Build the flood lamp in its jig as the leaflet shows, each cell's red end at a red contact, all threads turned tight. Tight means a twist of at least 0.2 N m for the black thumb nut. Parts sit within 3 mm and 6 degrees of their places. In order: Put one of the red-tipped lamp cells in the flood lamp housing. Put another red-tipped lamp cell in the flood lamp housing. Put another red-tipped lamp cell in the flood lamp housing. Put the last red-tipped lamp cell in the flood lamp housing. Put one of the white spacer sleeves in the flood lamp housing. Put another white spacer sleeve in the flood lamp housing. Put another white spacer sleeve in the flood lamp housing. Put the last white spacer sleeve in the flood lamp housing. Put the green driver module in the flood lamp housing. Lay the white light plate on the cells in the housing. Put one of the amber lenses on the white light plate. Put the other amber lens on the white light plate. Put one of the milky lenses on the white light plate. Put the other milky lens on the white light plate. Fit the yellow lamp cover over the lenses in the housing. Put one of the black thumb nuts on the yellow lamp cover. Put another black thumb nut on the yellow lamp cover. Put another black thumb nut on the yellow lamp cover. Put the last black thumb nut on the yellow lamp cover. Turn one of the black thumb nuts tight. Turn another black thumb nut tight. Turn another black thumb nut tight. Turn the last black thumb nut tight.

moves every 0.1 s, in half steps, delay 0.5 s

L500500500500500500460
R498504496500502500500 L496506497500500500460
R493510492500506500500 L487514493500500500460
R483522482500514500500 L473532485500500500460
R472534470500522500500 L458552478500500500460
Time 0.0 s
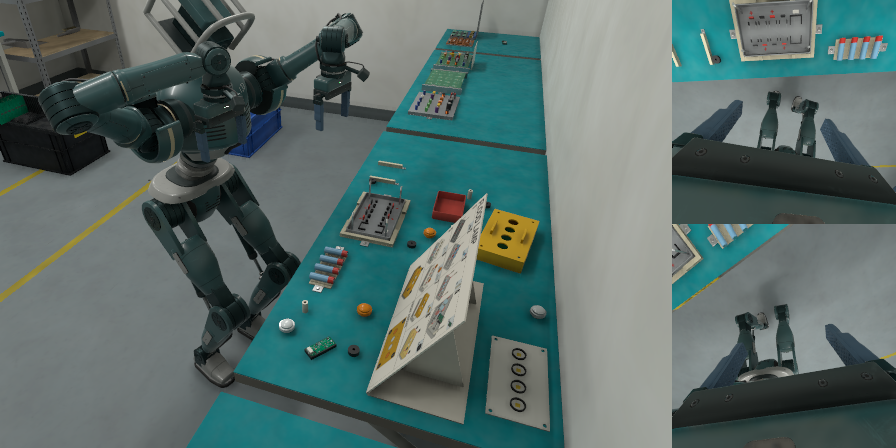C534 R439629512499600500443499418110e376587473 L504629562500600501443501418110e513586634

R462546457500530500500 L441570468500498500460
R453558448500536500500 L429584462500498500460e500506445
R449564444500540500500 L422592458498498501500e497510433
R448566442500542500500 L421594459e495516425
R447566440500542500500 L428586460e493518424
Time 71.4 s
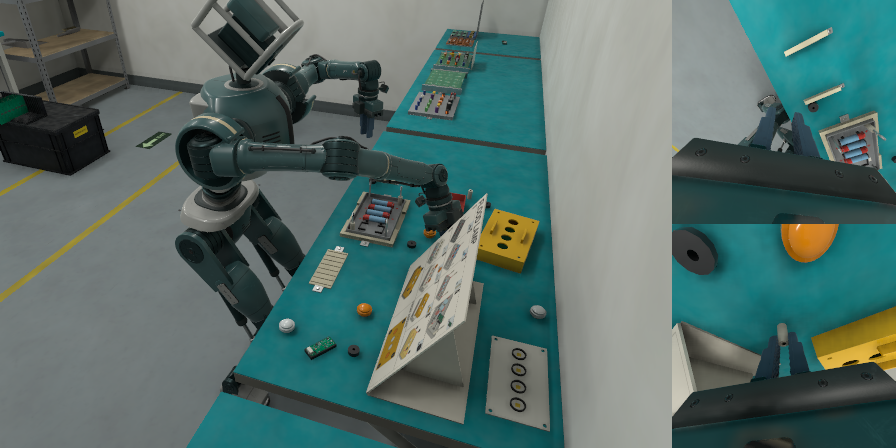C534 R586701507531590469571500571013e508622491 L532670631500600500555500416024e487633688

R491456506500498500500
R481442515500494500500
R462424521500488500500e482426473
R443416529500484500500e472414467
R426418533500480500500e463412463 L500500500
R412430536500478502500
R402444539500476502500
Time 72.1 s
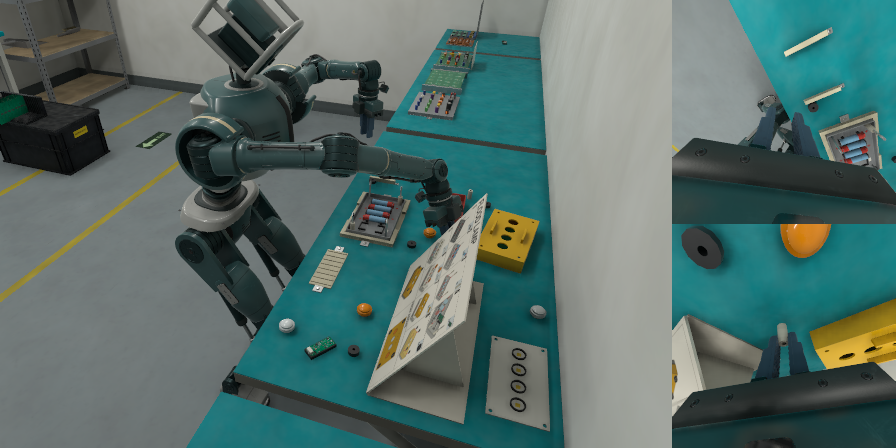C534 R585696508531590469570500571013e507618490 L532670631500600500555500416024e487633688

R399458541500476502500
R397478542500474500500
R403498541500474500500
R419522533500478502500e487484497
R442538525498482502500
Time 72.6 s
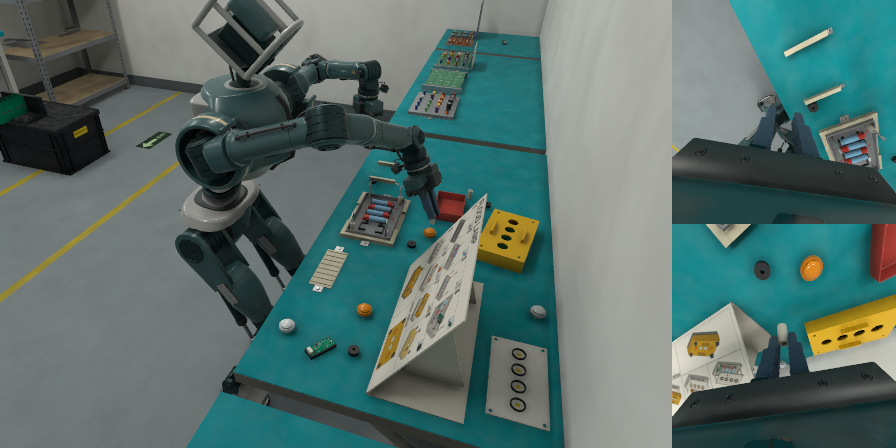C534 R569676516536590474558500581013e499597481 L532670631500600500555500416024e487633688

R469544515500488500500
R485540505500494500500
R494526501500496502500
R498514502
hold
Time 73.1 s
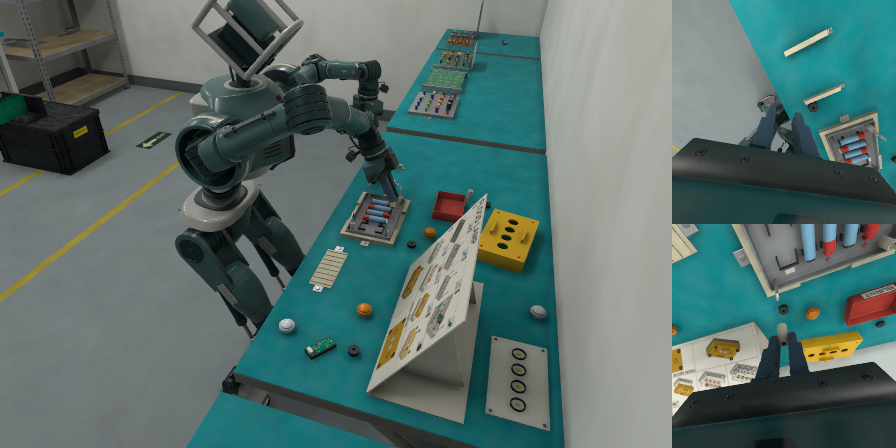C534 R543671526541590483539500592013e491586476 L532670631500600500555500416024e487633688

hold
hold
hold
hold
hold
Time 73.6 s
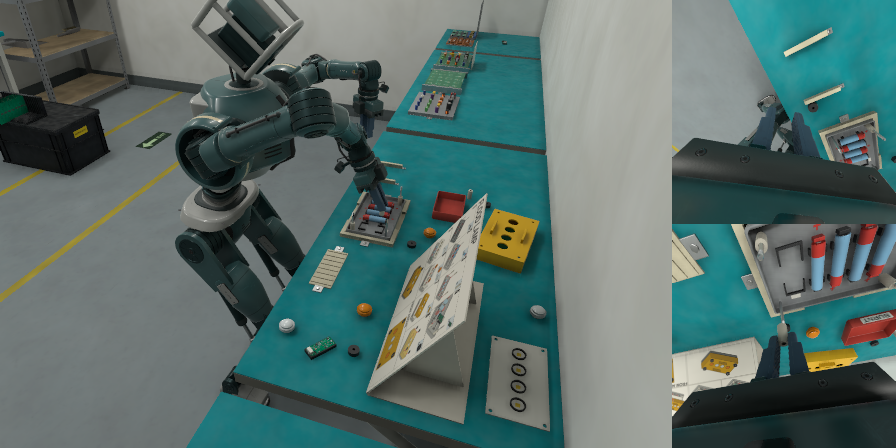C534 R539680528541590486533500595013e493589477 L532670631500600500555500416024e487633688

hold
Re504514489
Re510540471
R500502498e514562460
Re512570460
Re510574465
Re510576471
Re506574474
R502502498e503576479
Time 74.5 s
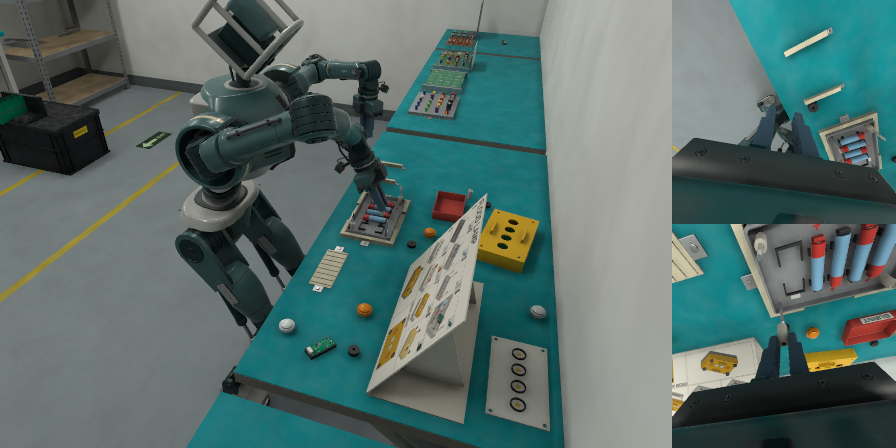C534 R539680528541590486533500595013e494593474 L532670631500600500555500416024e487633688

Re503574487
R500500498
Re499516496
hold
hold
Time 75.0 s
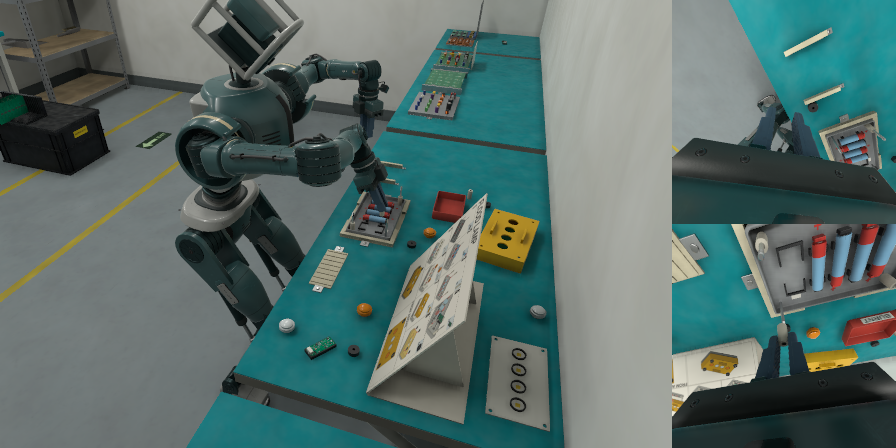C534 R539680528541590486532500595013e497612465 L532670631500600500555500416024e487633688

hold
R510502500
R518504498
R520508498
R514510497
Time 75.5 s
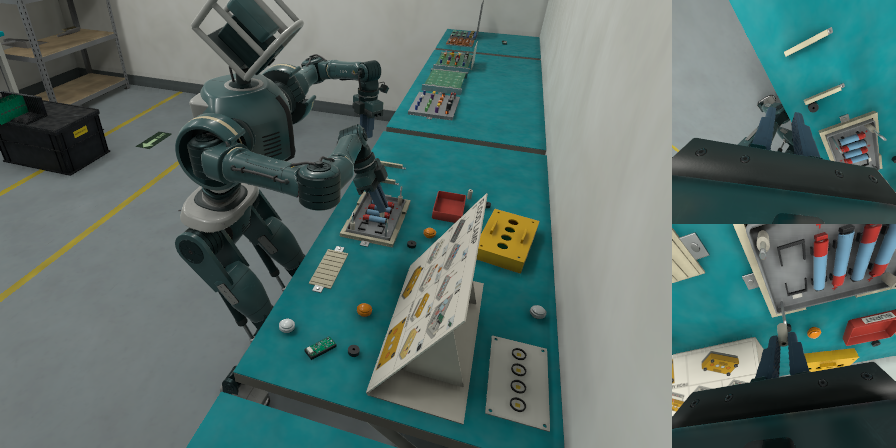C534 R539680528541590486532500595013e497623463 L532671631500600500555500416024e487633688

R508514498
R502516500
R500514500
R500508500
R500504500
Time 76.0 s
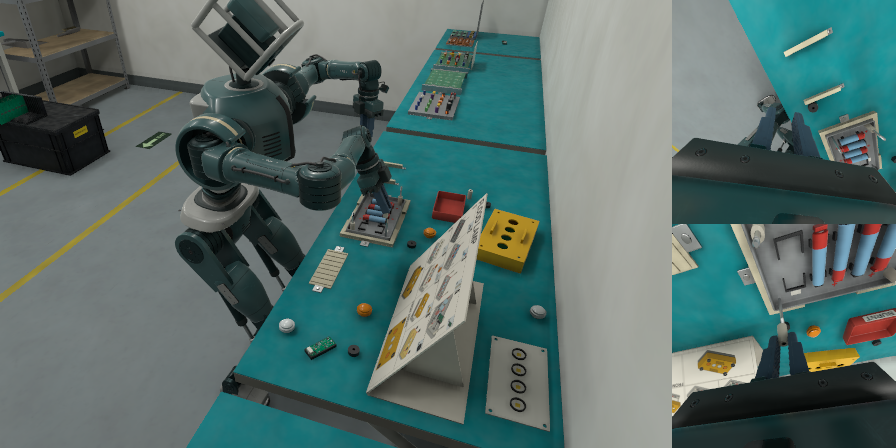C534 R542681527541590486532500595013e497623463 L532670631500600500555500416024e487633688

hold
hold
hold
R500512500
R500528500
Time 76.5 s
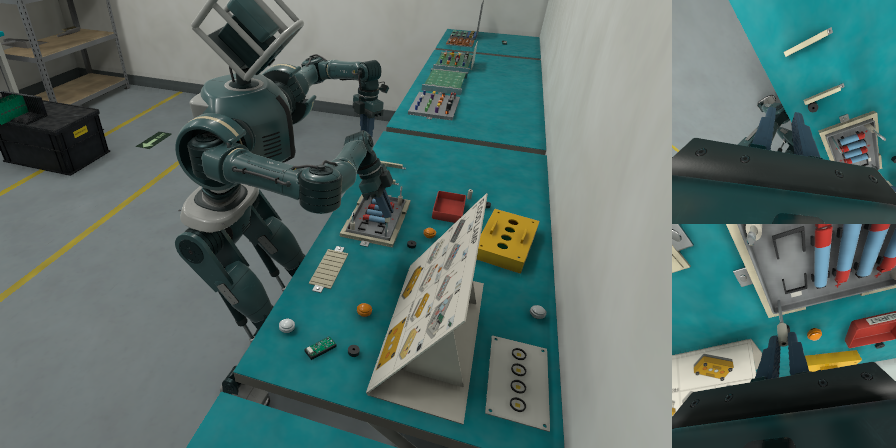C534 R543684527542590486532500595013e497625463 L532670631500600500555500416024e487633688

R502546500
R502556500
R500552500
R500542500
R500526502
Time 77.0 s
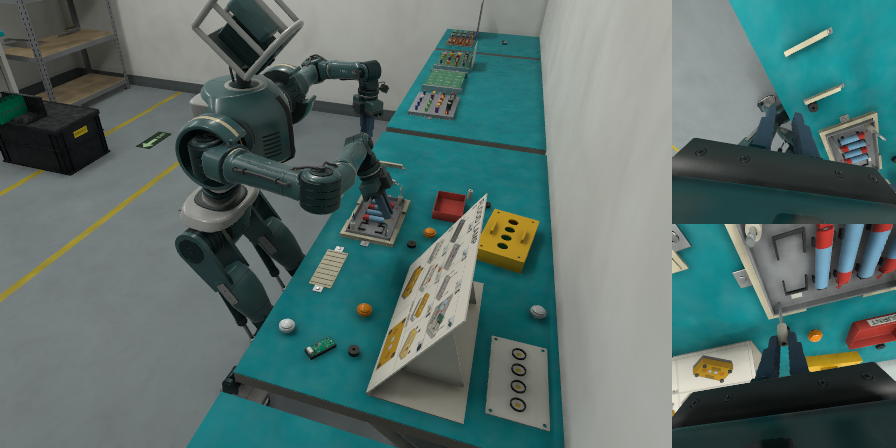C534 R543686527542590486532500595013e497626464 L532670631500600500555500416024e487633688

R500514500
R500506500
hold
hold
R500506500500500500511 L509502496500496500512
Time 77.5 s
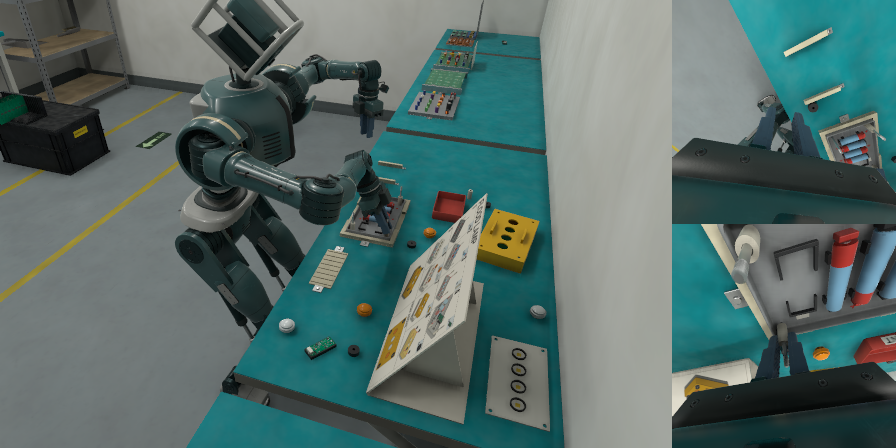C534 R543698527541590486532500595013e498633464 L532670631500600500555500416024e487633688

R500504500 L518504490498492502500
R500492500 L537506481495482505500
R500478500 L553508472494472508500
R500452500 L570510464494466508500
R500436500e499460494 L582512457492460508500
R500440500500498502500e499462496 L590516453489458507500
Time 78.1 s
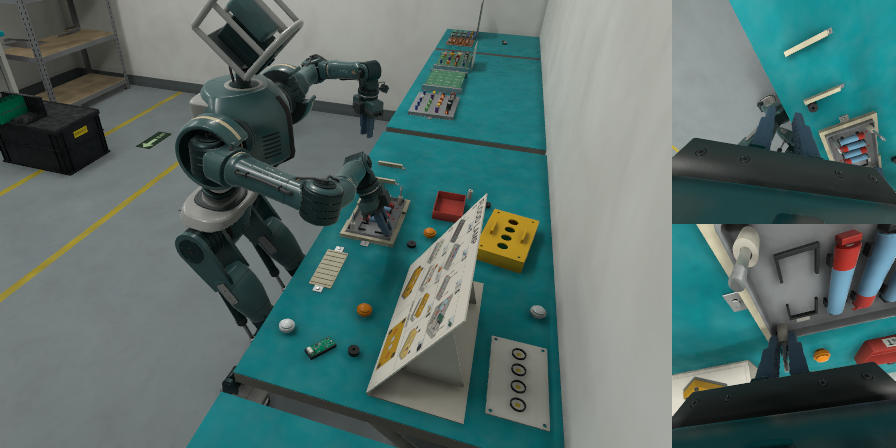C534 R543699527542590486532500595013e498634465 L533670631501600500556499417029e488633688

R498454498500494502500 L591516451489460507500
R492464494501480504500 L595516450489462505500
R487468487501466506500 L597514449489462505500
R472466476500452510500 L597514449488462503500
R459468462499442513500 L597514449488460503500
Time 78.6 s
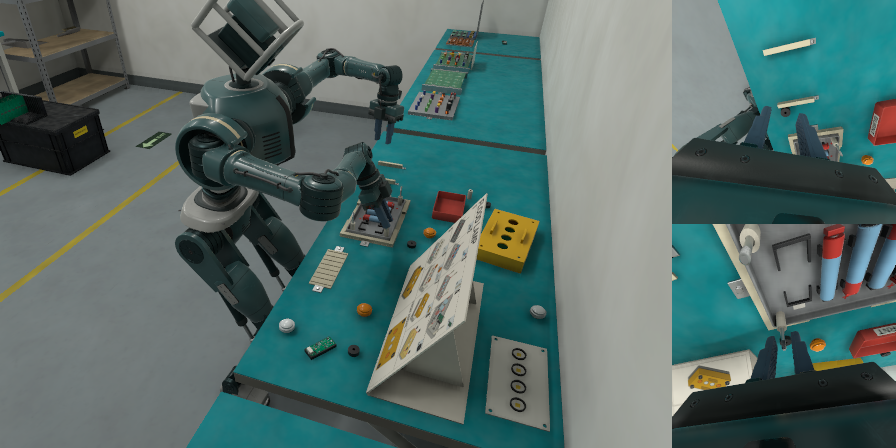C534 R543690527542590486532500595024e497629464 L548673623495600494575500434036e503624683

R450470450499438513500 L595514450488458501500e554496441
R443476445499438513500 L594512452486456501500e546498442
R440478442497440513500e418490437 L592510455485454499500e541504446
R439482438494440512500e418490445 L590512455485452497500e537510446
R436486435494442510500 L586516456485452497500e533512447
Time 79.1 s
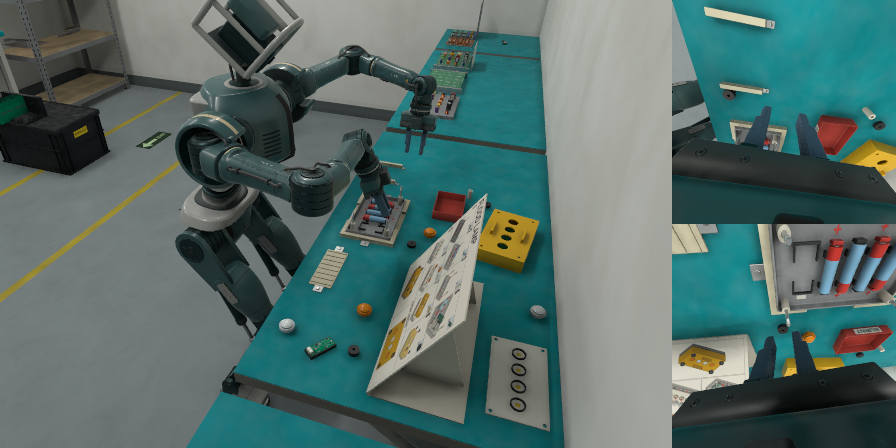C534 R539680525539592496509500600024e492623456 L573677610493598482594500465036e521618669

R433488431492442510500 L583518459485450495500
R431490430492444510500 L570522466485454495500
R430492426490446510500 L557526473487460495500
R427496420490448509500 L537524481491470496500
R426498418491452506500 L520518489493480495500
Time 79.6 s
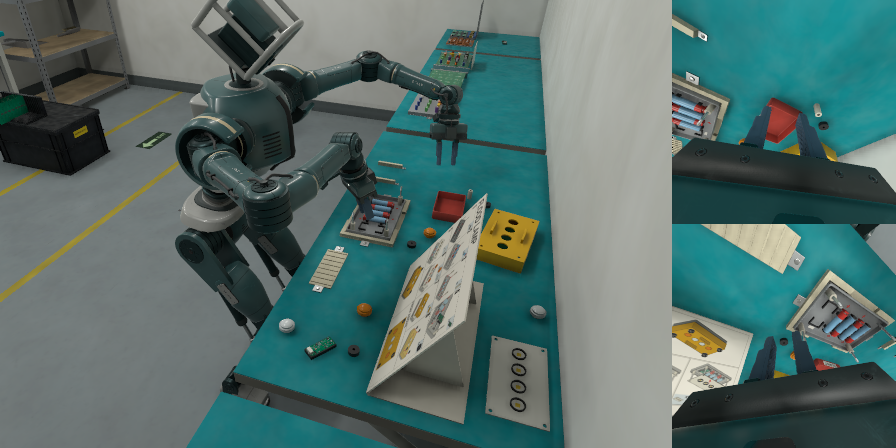C534 R524673510526596513455500589024e471620438 L598681597502595469600500506036e534619653

R426502418491452506500 L509514496495488497500
R429502420489450505500 L504508499500492498500
R429502420487448505500 L502504500
R429502420487448505500
R433502421486446503500
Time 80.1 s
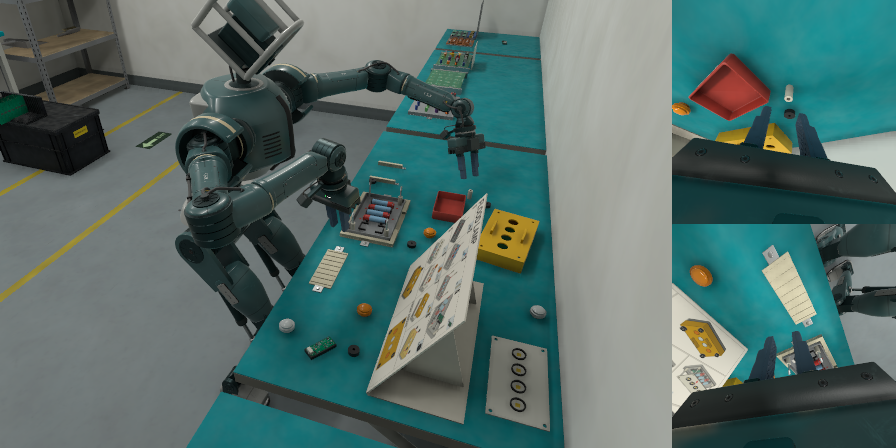C534 R506670491511598516417501556024e446622429 L615687588517591462591500542036e540623643

R436502424488446501500
R444502433488452501500
R455502445490460500500
R468500460492470500500
R477500472494478501500
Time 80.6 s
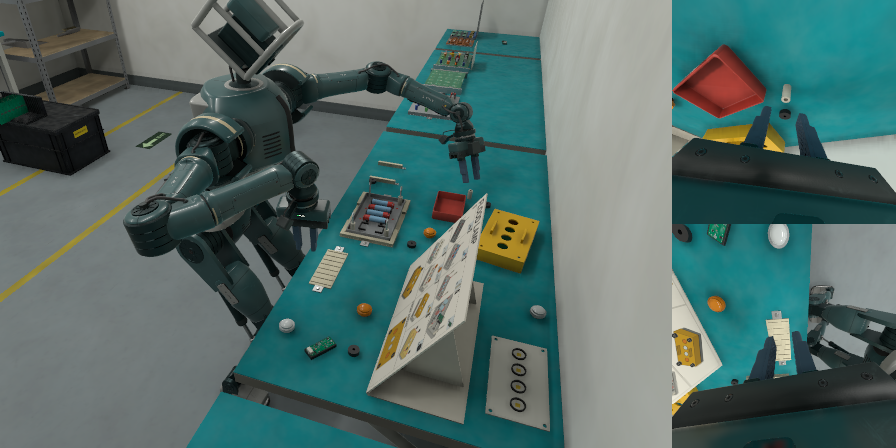C534 R487670469502599510401501513024e420625428 L616689587521590462588500548036e540624643

R486500485496488501500
R494502491498494500500
hold
R500500498
R500500500500500500500
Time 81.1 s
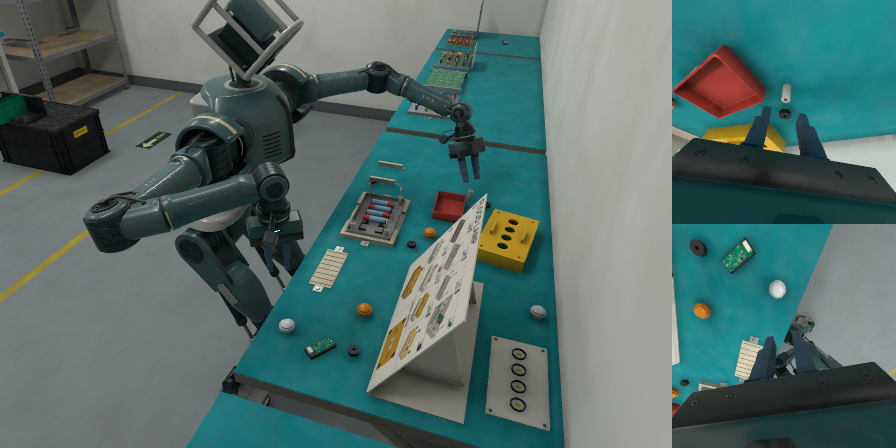C534 R473670453501600502404501472024e401627433 L616689587521590462588500548036e540624643

R500500500
L500502500
L502510498
L502520498
L503532495498502500500
L503540495
L503536495500500500500
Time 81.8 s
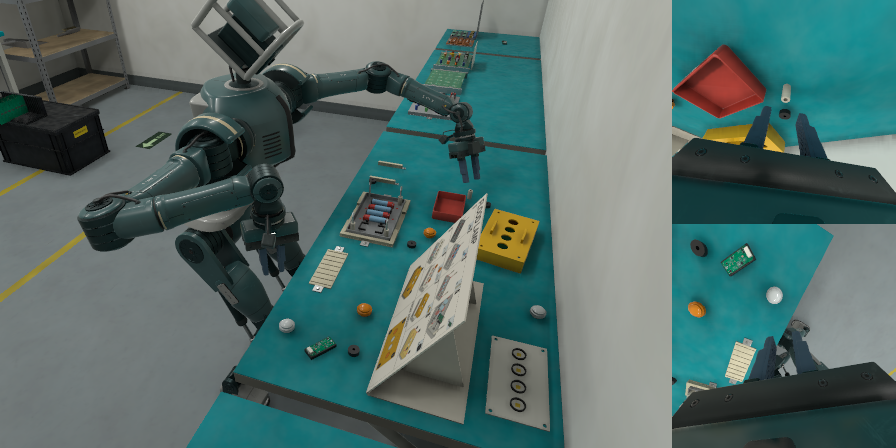C534 R471670451500600500406500466024e399628434 L616689587521590462588500548036e540624643

L503528493
L501518496
L502510500
hold
hold
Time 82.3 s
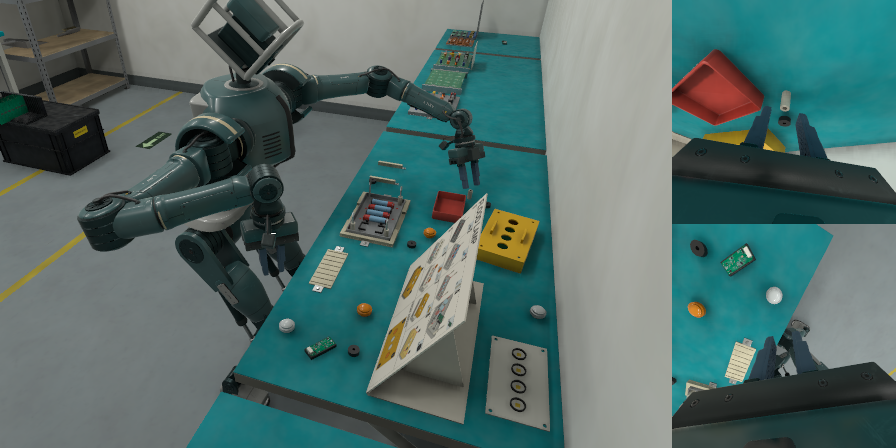C534 R471670451500600500406500466024e399628434 L617695587521590461588500547036e541628641

L500500498500500500464
hold
L500500500
hold
hold
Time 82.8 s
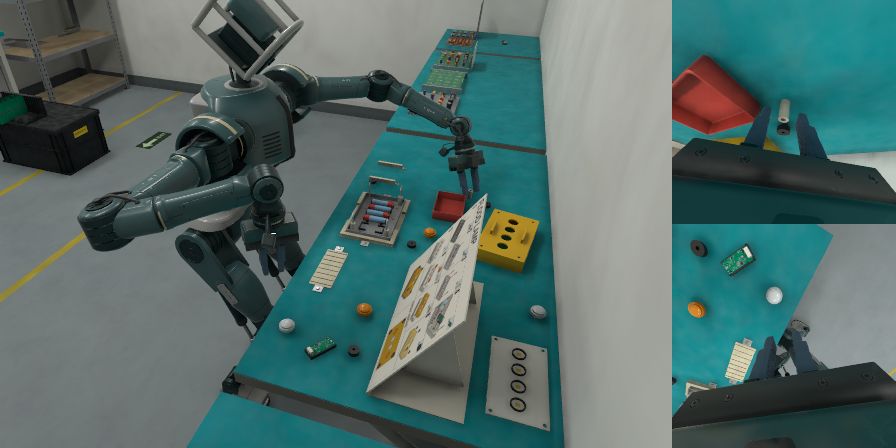C534 R471670451500600500406500466024e399628434 L617700586521590461588500548036e541630640

hold
hold
hold
L500490500
L498474500
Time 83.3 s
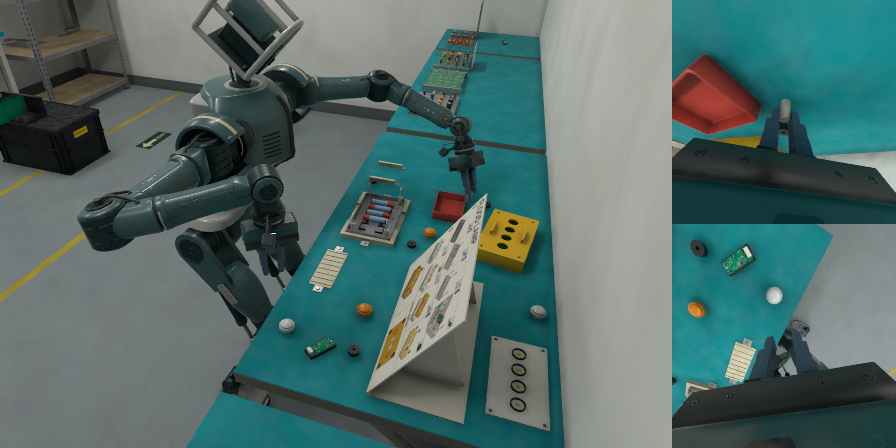C534 R471670451500600500406500466024e399628434 L617700586521590461588500548013e541630640

L495452503500504500500
L487432507500508500500
L471414509500512500500
L453404509500516500500
L429418504500522502500e469456552
Re500508500 L409442498500526502500e462466558
L392470496500530502500
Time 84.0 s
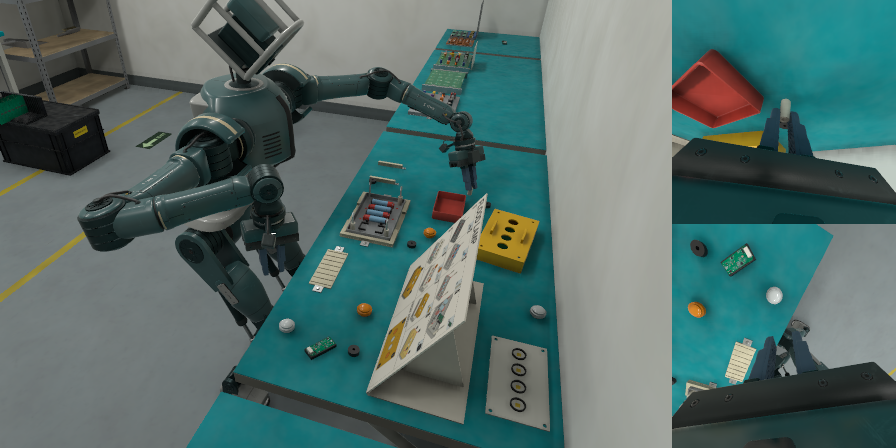C534 R471670451500600500406500466024e399628434 L617694586521590461588500547012e541627641

L381490492500530502500
L377500491500530500500
L375504489500532500500
L375508489498532502500
L375510491498532502500e461506537
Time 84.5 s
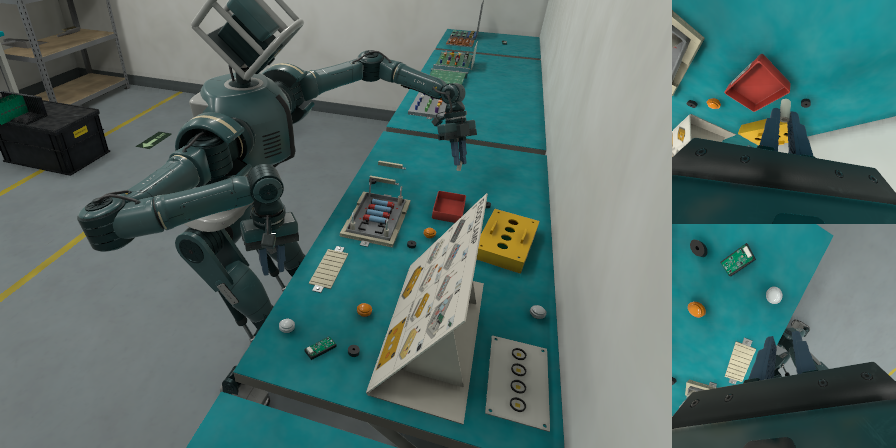C534 R471670451500600500406500466024e399628434 L602673587515590459595499532012e534617654

L375512491500532502500
L377512491500532502500
L390516492500530502500
L408518494500528502500
L434518497500522502500
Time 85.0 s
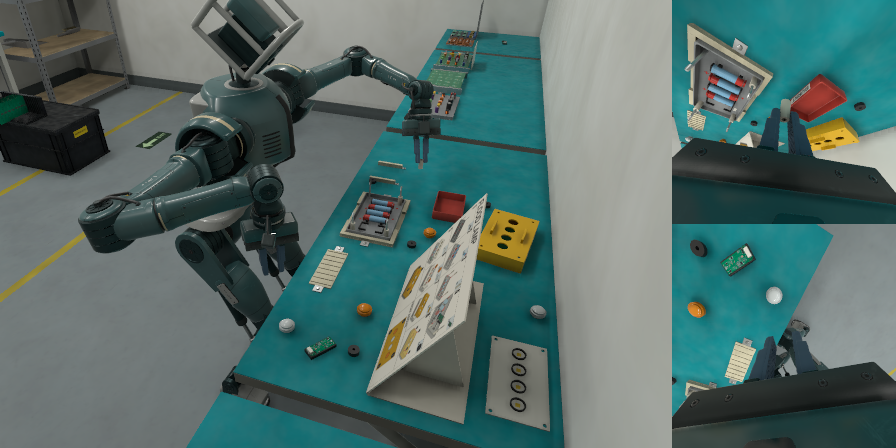C534 R471670451500600500406500466024e399628434 L570673585503590456600499505012e522619668

L456516498500518502500
L477514499498512500500
L491508498500506500500
L498504500500502500500
hold
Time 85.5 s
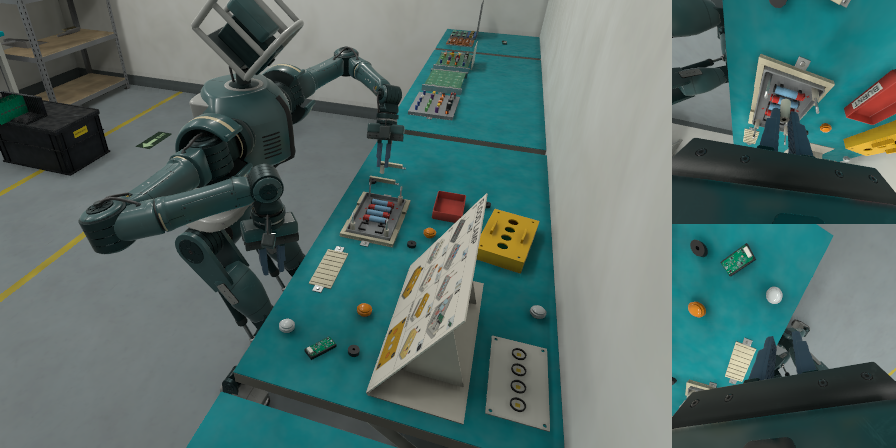C534 R471670451500600500406500466024e399629434 L540676584491590457597499477012e515621675

hold
hold
hold
hold
hold
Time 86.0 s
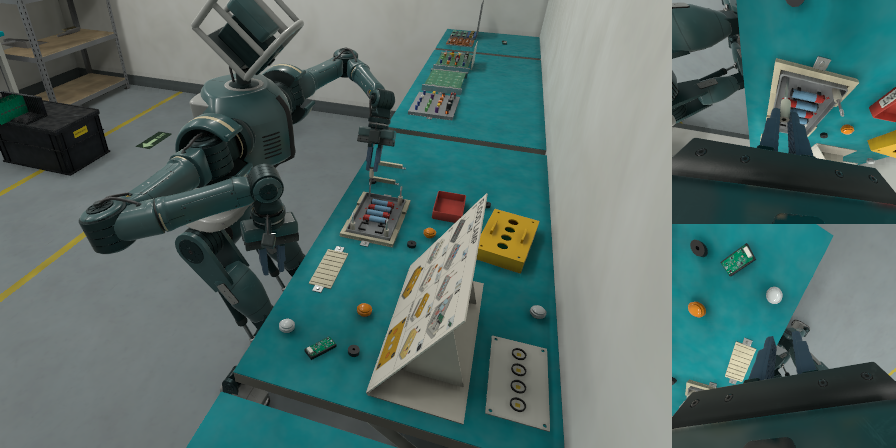C534 R471670451500600500406500466024e399629434 L534679583487590458595499468012e514622675

L498500492
L496502484
L494506481
L495508485
L498512490
L499514496
L500512500
L500508500
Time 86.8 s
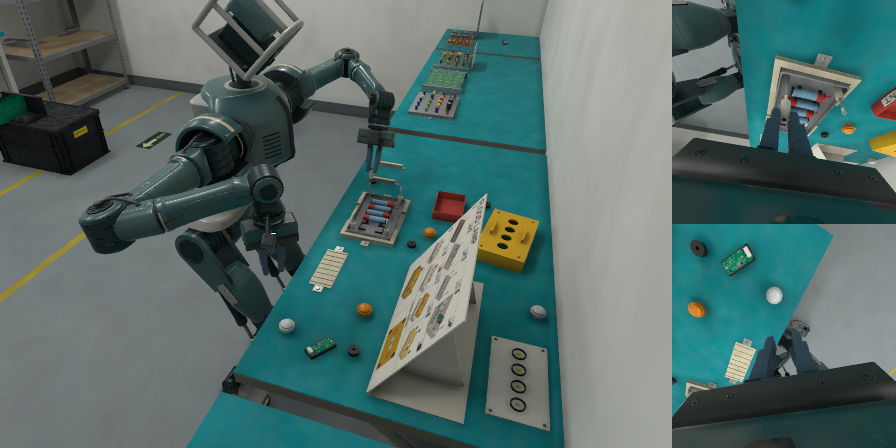C534 R471670451500600500406500466024e399629434 L534679581487590458595499468012e516622675

hold
hold
hold
L500514500
L500528500e505500495
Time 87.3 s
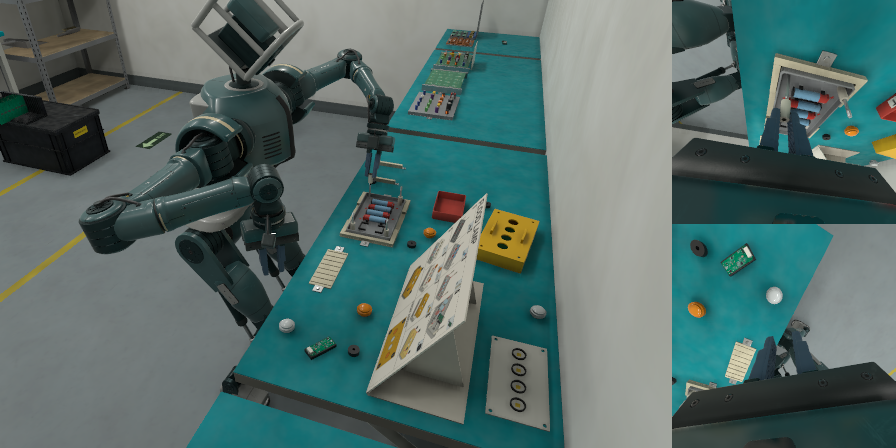C534 R471670451500600500406500466024e399629434 L533682580487590458595499468012e518622673

L500546500e508506492
L500554500e509510494
L500554500
L500542500
L500526500
L500514500
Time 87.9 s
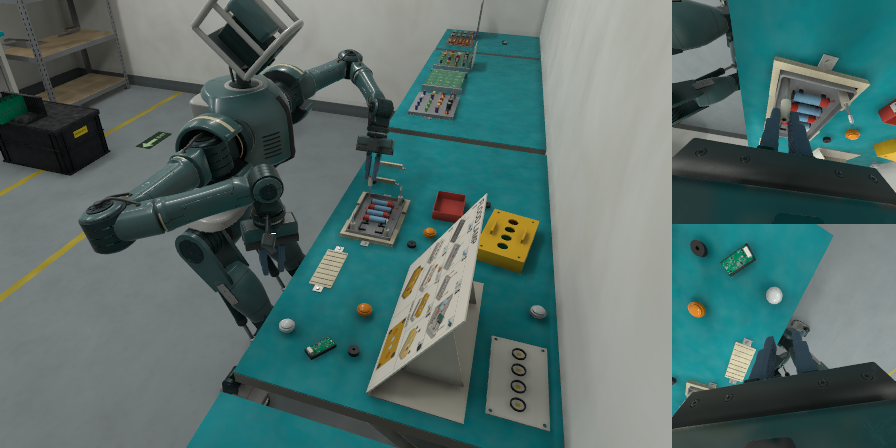C534 R471670451500600500406500466024e399629434 L533686580486590458595500468012e518622673

hold
hold
R505504495500506500528 L500502500500500500512
R512510489500516500500 L500500500
R522520481500530500500 L500488500
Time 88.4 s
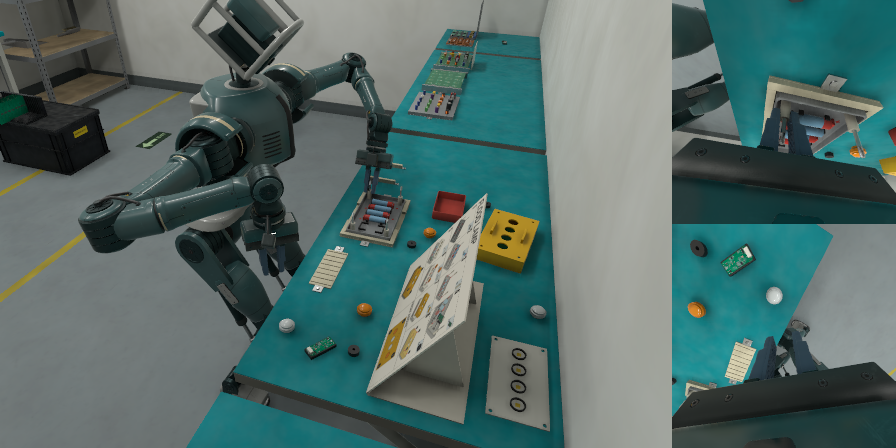C534 R471670451500600500406500466024e399628434 L533697580486590458595499468012e520625671

R530530471500544500500 L500472500
R542540460502556500500 L500450500
R551548452500562500500 L500436500
R554552449500564500500 L500440502502502500500
R554550449500564498500 L499452506504506499500
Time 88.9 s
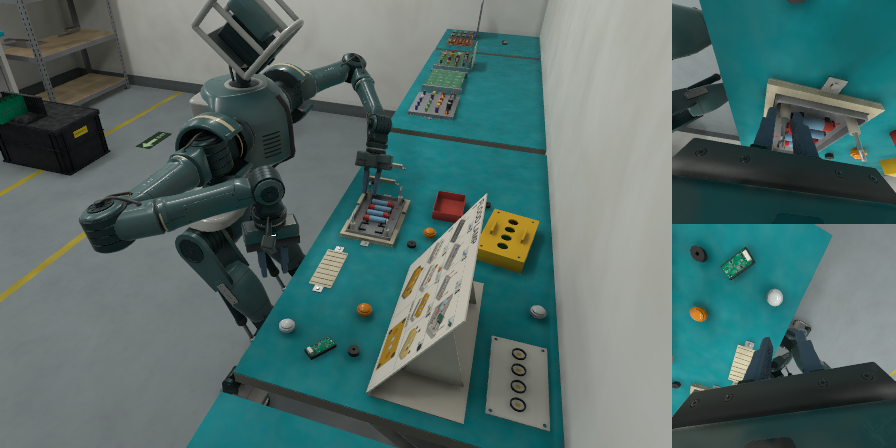C534 R473671450500600500404500471038e400628434 L533698580487590458595499468024e520625671

R553548451500568498500 L499458521510516498500
R548544456500570498500 L497460540515524495500
R541542462500566500500 L497470566520532489500
R532540470500558500500 L498480589522536487500
R520534481500544498500 L496484601522538487500
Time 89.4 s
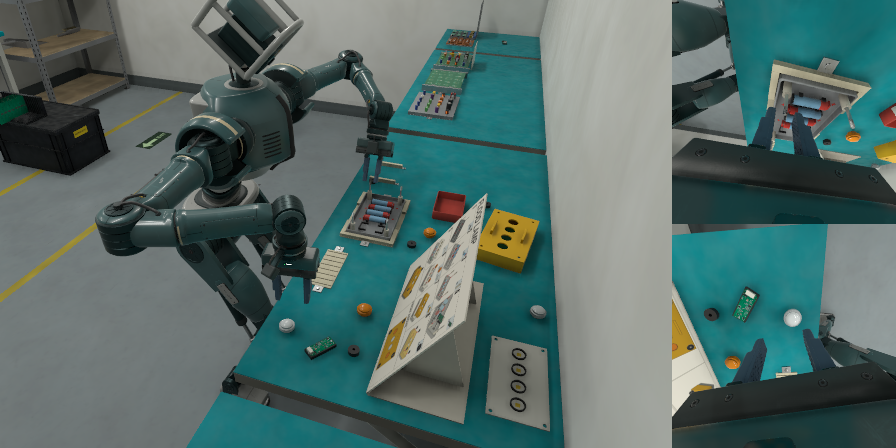C534 R484682439500600501402499521052e409627430 L533685580487590459595499468024e518623673

R510526490500532498500 L498484607522536487500
R503516495500518498500 L498486611519534485500
R502508500500508500500 L498486611517532484500
L500486598515530484500
R500502500 L500488582515526486500e440532518
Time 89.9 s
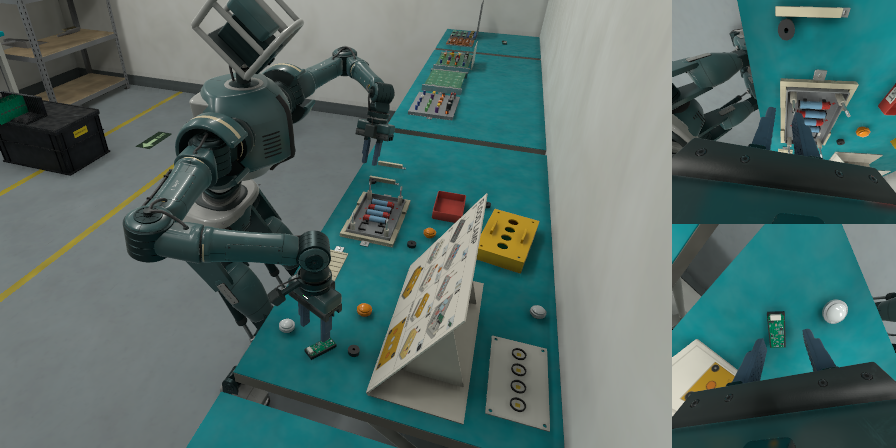C534 R495695428500600501432499573052e421628428 L533676593486596475585498447024e513621677

L501492559512520489500
L501496539506514492500
L501498524505508495500
L501500512503504497500
L501500504
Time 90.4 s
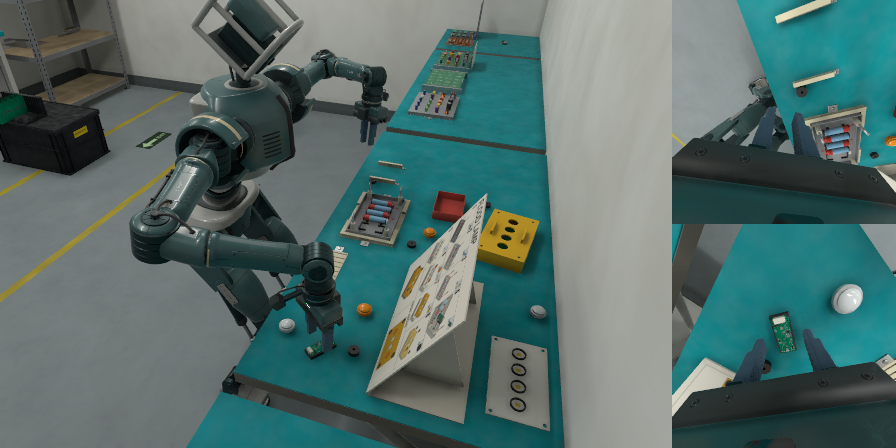C534 R497699427500600501444500583052e423629428 L532672621494600493564498423024e494628687

hold
hold
R502510502498500500500e505494497
R504520501
R504526501
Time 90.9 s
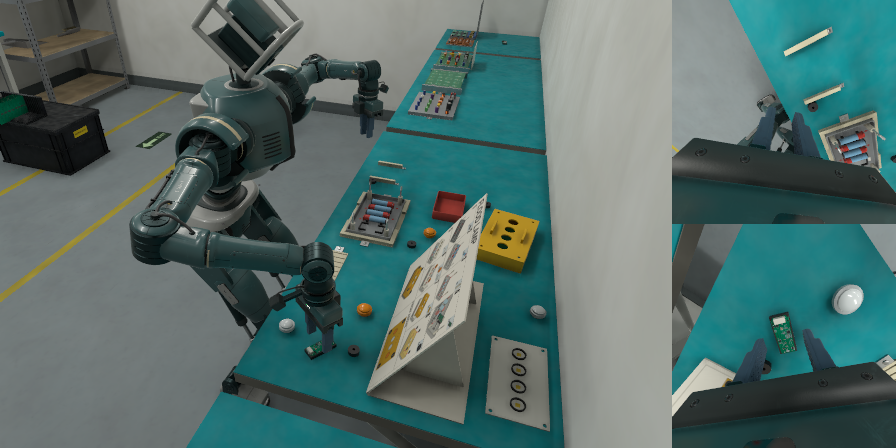C534 R497699427500600501444500583052e423629428 L532670631501600500555499416024e487632689

R502530502
R500522502
R500512500
R500504500
hold
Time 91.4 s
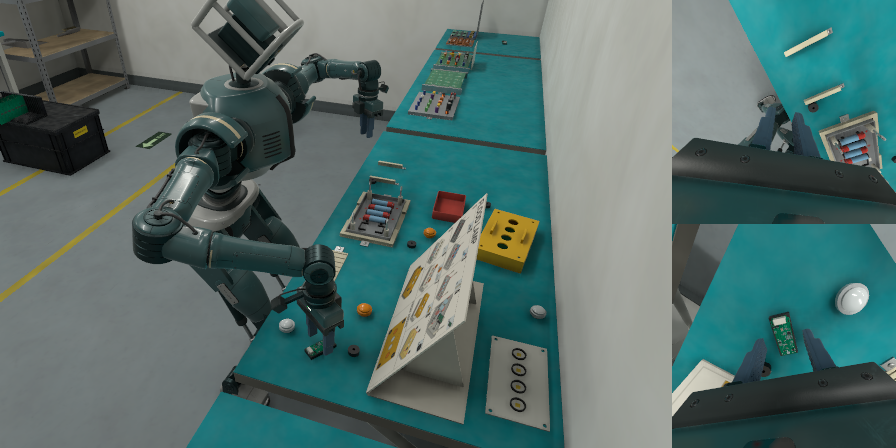C534 R497702427500600500444500583052e424629428 L532670631501600500555500416024e487632689

R500500500500500500460
R500500500500500500460
R500500500500500500460
R500500500500500500462
hold
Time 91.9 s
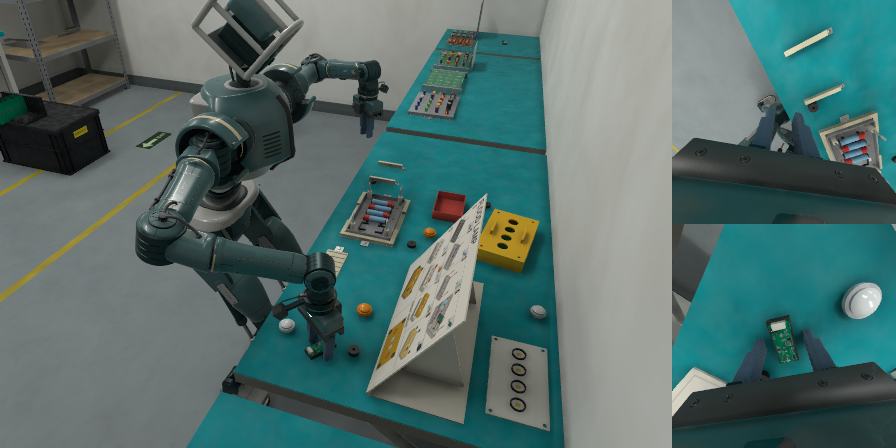C534 R497706427500600500444500583052e425630427 L532670631501600500555499416024e487632689

hold
hold
hold
R500490500
R500480502500498500500
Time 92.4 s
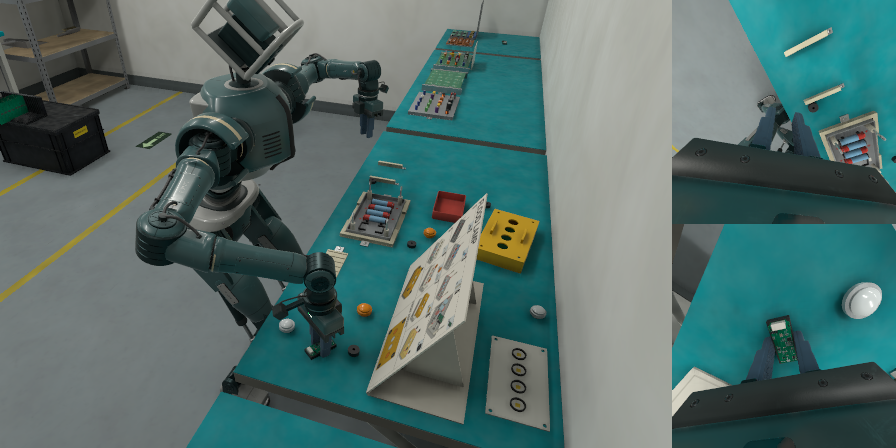C534 R497706427500600500444500583028e425630427 L532670631501600500555499416024e487632689

R501474506500490500500
R505476513500478500500
R512476534500464500500
R518476560500454500500
R524478579498450500500
R529482590500448500500
R532486595500448500500
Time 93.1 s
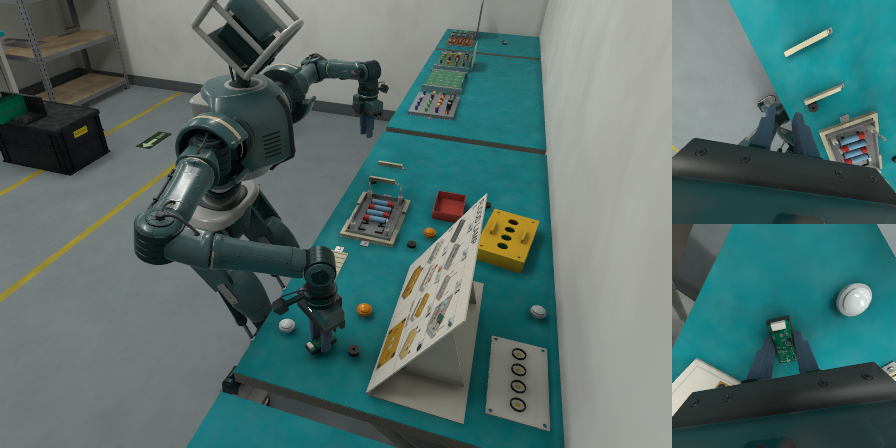C534 R498702428500600500440500580028e424629428 L532670631501600500555499416024e487632689

R531488600500450500500e562492500
R531488602500452500500
R533488601500452500500
R531490602500452502500
R531490602500452500500
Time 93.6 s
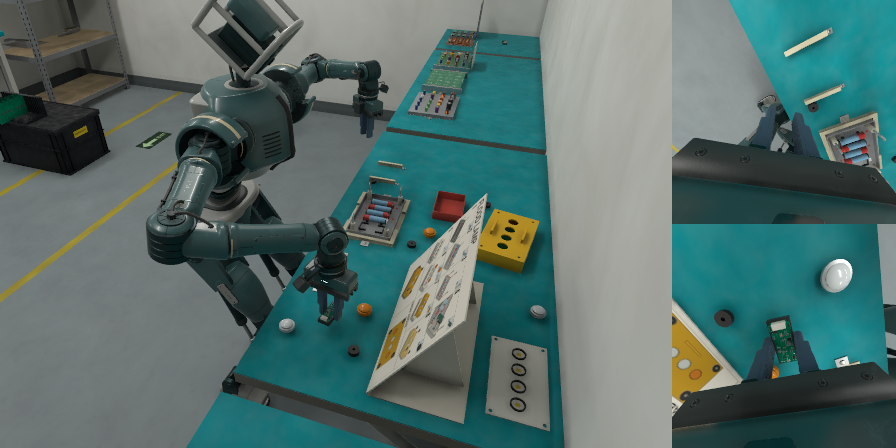C534 R503696447500600500412501547028e430629427 L532670631501600500555500416024e487632689

R531490602502452500500
R531490602502452500500e590494535
R531490600500452500500e590492543
R531490602500452500500e587494548
R531490602500452500500e584496555
